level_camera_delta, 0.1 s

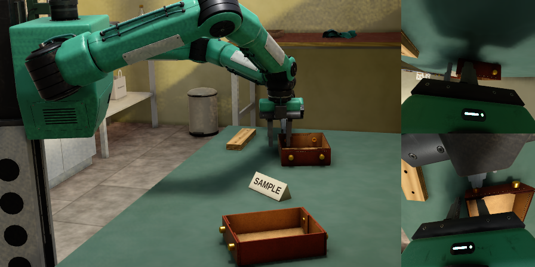R 201 477 1649, -2 100 0, 100 2 -5, 37. L 228 474 1692, -3 68 -74, 100 -1 -5, 0. Base. Camera 503, -1 26 97, 100 4 0

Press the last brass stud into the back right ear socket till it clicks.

R500500517505496499501 L496500481497501500501 B500500500
